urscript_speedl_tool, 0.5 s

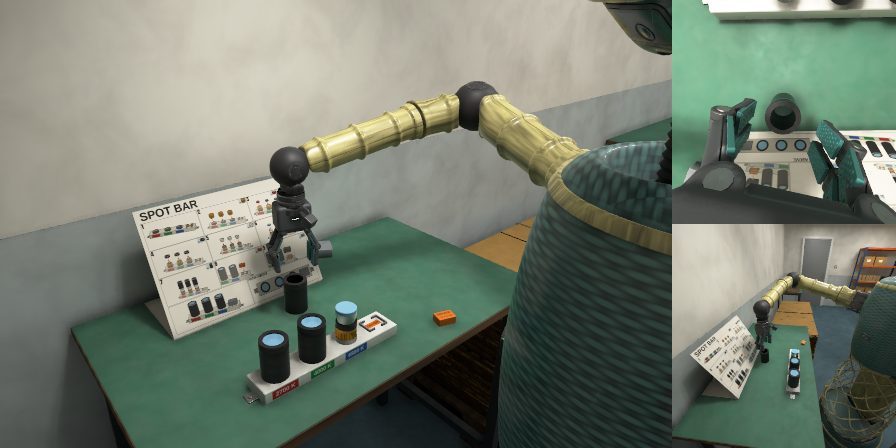R -102 559 1038, 0 100 0, -93 0 -37, 78. Base. Camera 1496, 0 41 91, 100 0 0

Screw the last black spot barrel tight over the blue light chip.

speedl(in_tool([-0.005, 0.000, 0.017, 0.00, 0.00, -0.12]), a=5)
rq_move(78)
set_base([0.000, 0.000, 0.000])
